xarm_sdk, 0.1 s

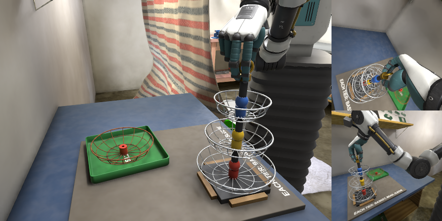R 622 -197 1162, 0 1 -100, 94 -35 0, 15, tips 12 29 124, 23 60 125, 6 58 124, -10 43 56, -22 42 51. Base. Camera 1127 -207 1290, -87 -29 -40, -31 95 -2
arm.set_servo_cartesian([622.0, -196.5, 1162.1, -179.8, -0.3, 69.5])
arm.set_gripper_position(137)
arm.move_thumb(12.2, 28.6, 124.0)
arm.move_index(23.5, 59.6, 125.3)
arm.move_middle(5.9, 58.4, 124.3)
arm.move_ring(-10.2, 43.4, 55.8)
arm.move_little(-22.1, 41.7, 50.5)
base.move(0.0, 0.0, 0.0)

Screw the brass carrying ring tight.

arm.set_servo_cartesian([622.2, -196.7, 1163.2, -180.1, -0.2, 49.5])
arm.set_gripper_position(4)
arm.move_thumb(20.2, 50.6, 117.0)
arm.move_index(21.4, 48.7, 121.3)
arm.move_middle(5.5, 49.8, 119.8)
arm.move_ring(-10.3, 43.6, 55.6)
arm.move_little(-21.3, 40.9, 51.2)
base.move(-0.1, 0.0, 0.0)
